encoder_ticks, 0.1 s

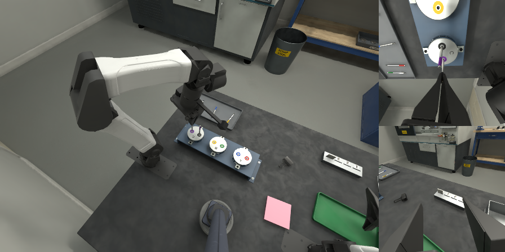R joints -65 3 143 61 18 54, 283 -369 128, 80 53 -27, 58 -81 14, 75. L joints 30 -19 121 81 105 104, 220 211 113, 8 25 -97, -96 28 0, 4. Camera -99 36 633, 48 28 -83, 51 -86 0
1310,2087,3673,2737,2249,2660,75,2385,1835,3421,2975,3241,3227,4

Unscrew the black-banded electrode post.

1310,2087,3673,2737,2249,2660,75,2385,1838,3419,2978,3240,3236,1
